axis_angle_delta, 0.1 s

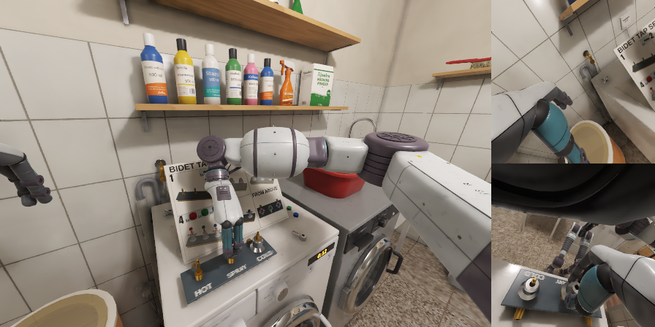R 594 -152 92, -1 0 -100, -98 18 1, 22, tips 22 36 153, 31 79 154, 6 77 154. L 643 223 262, 0 0 -100, -100 0 0, 119, tips 22 14 152, 30 -130 154, 6 -130 154. Base. Head -25 18. Camera 260 -40 434, 86 -40 -32, -42 -91 0

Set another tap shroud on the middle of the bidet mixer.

right position: 0.0 0.1 -2.0; rotation: -0.06 -0.95 -0.29 0.1; gripper: 0.7; thumb: 0.2 2.1 -0.6; index: -0.1 -1.4 -0.4; middle: 0.0 -0.8 -0.3
left position: 0.0 0.0 0.0
base: 0.0 0.0 0.0
